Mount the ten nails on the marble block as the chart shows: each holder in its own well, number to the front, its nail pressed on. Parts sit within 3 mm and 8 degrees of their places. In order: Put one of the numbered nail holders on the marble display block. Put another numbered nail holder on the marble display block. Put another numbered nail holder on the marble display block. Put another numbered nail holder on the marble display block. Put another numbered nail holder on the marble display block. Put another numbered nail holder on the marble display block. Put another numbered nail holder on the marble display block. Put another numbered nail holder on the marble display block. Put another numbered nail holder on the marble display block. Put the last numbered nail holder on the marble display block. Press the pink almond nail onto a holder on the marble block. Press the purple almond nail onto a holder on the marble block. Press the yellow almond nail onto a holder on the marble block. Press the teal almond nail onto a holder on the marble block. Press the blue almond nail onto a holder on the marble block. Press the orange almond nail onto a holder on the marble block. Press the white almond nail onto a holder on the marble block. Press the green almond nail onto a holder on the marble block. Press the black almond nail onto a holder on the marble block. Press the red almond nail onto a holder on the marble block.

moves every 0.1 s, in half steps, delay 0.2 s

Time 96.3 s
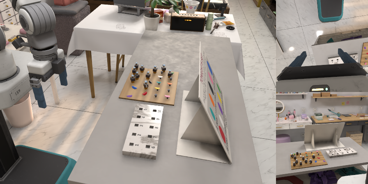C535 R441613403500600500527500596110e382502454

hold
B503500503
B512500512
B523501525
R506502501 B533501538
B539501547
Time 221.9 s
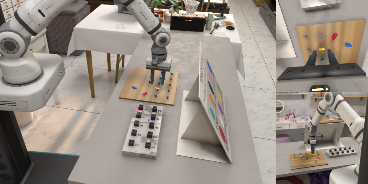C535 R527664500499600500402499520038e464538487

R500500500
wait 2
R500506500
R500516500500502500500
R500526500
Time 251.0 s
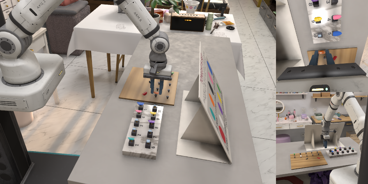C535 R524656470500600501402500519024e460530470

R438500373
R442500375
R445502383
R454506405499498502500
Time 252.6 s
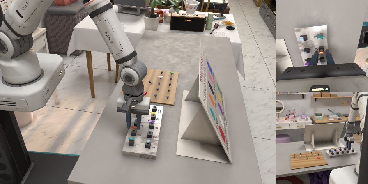C535 R501661421500600500401500516024e451527443

R500514500
R500518500
R500524500
R500526500
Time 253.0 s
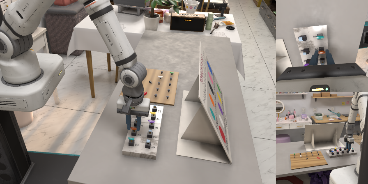C535 R501663421501600500401501516024e452528442

hold
hold
hold
hold
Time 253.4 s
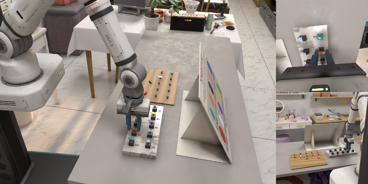C535 R501663421501600500401501516024e452528442

R497512501
R497502501501500503510
R500500500502500501509
hold
hold
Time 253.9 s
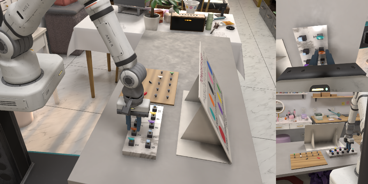C535 R501663421500600500401500516024e452528442

hold
hold
R499490502
R501480507
R511468537
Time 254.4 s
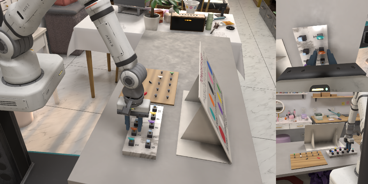C535 R501664421500600500401500516033e452528442

R520462571499500502505
R532470606
R537484622500502500500
R540496630
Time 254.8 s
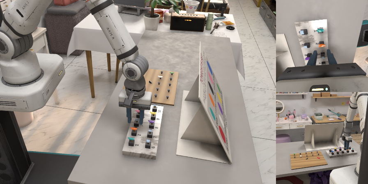C535 R503658428500600500401500516033e450525447

R539498632
R539500632500502500500
R540500630
R540500630503502499500
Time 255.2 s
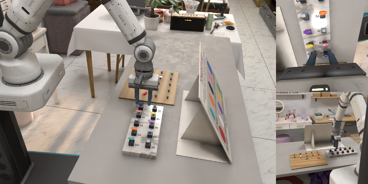C535 R510656450500600500401500517038e453524462

R539500632
R539500632
R539500632500502500500
R540500630
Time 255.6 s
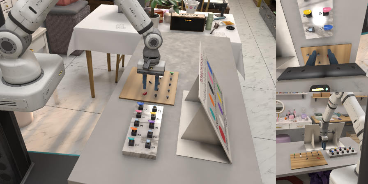C535 R519656480500600500402500519038e457527476

R540502630
R538508624
R535516614503502499500
R526530587
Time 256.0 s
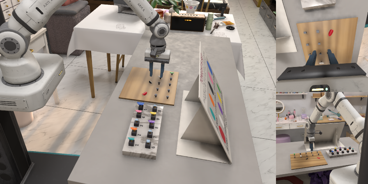C535 R527656507500600499402500520038e461534491

R517538555
R510532525
R503520508
hold
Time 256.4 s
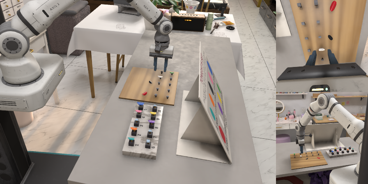C535 R533661526500600500402500521038e465544501

R498504499500500500500
hold
hold
hold
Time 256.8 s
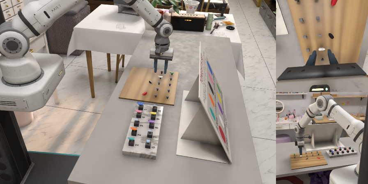C535 R533664527500600500402500520038e466546502

R500506500
R500516500
R500526500500498500500
R502530501
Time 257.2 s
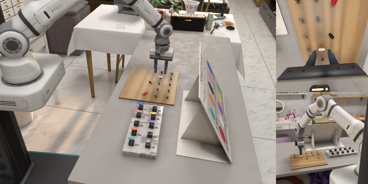C535 R533665527500600500402500521038e466546502

R500526500
R500516500
hold
R500502500
